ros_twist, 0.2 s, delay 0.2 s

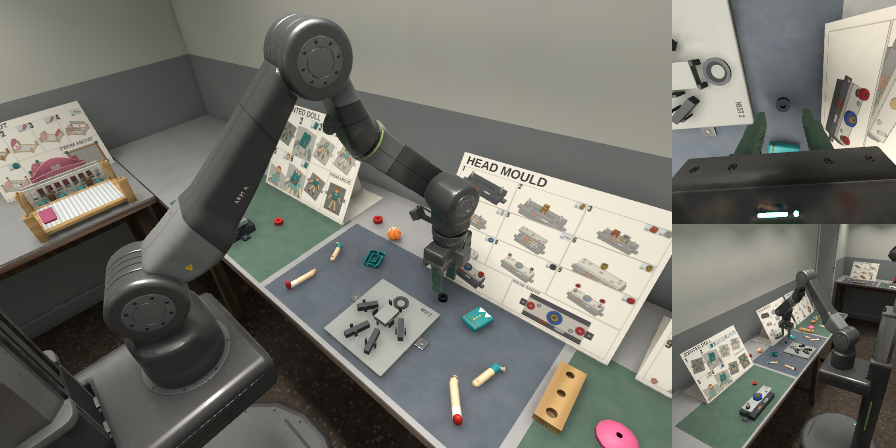R 564 -237 62, 0 0 -100, 100 -1 0, 44. Base. Camera 35 -532 687, 50 62 -60, 72 -69 -11

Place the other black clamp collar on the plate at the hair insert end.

twist: {linear: {x: -0.007, y: -0.005, z: -0.090}, angular: {x: 0.00, y: -0.02, z: 0.00}}
gripper: {position: 0.044}
cmd_vel: {linear: {x: 0.000, y: 0.000}, angular: {z: 0.00}}
